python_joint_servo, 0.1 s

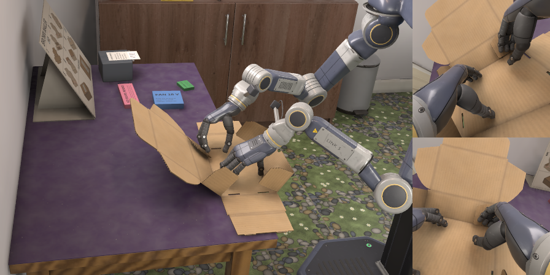R joints 22 38 -47 85 24 -65 47, 602 -61 35, 7 45 -89, 99 -15 1, 36, tips 15 21 124, 22 72 126, 4 72 125, -13 73 122, -28 74 110. L joints 14 33 -46 91 9 -77 38, 551 44 16, 3 -16 -99, -100 1 -3, 90, tips 16 7 124, 21 -98 126, 5 -98 124, -13 -100 122, -28 -100 105. Torso joints 497. Base. Camera 968 1250 876, -21 -83 -51, -98 21 7
right.servo_j([0.391, 0.663, -0.822, 1.475, 0.415, -1.140, 0.813])
right.gripper.move(0.036)
right.move_thumb(0.015, 0.021, 0.124)
right.move_index(0.022, 0.072, 0.126)
right.move_middle(0.004, 0.072, 0.125)
right.move_ring(-0.013, 0.073, 0.122)
right.move_little(-0.028, 0.074, 0.110)
left.servo_j([0.252, 0.581, -0.806, 1.592, 0.163, -1.350, 0.665])
left.gripper.move(0.090)
left.move_thumb(0.016, 0.007, 0.124)
left.move_index(0.021, -0.098, 0.126)
left.move_middle(0.005, -0.098, 0.124)
left.move_ring(-0.013, -0.100, 0.122)
left.move_little(-0.028, -0.100, 0.105)
torso.move(0.497)
base.move(0.000, 0.000, 0.000)

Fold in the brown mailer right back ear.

right.servo_j([0.387, 0.666, -0.821, 1.464, 0.418, -1.133, 0.811])
right.move_index(0.022, 0.071, 0.126)
right.move_little(-0.028, 0.075, 0.110)
left.servo_j([0.253, 0.566, -0.809, 1.563, 0.170, -1.334, 0.661])
left.gripper.move(0.089)
left.move_thumb(0.015, 0.004, 0.125)
left.move_index(0.021, -0.099, 0.126)
left.move_middle(0.004, -0.099, 0.125)
torso.move(0.496)
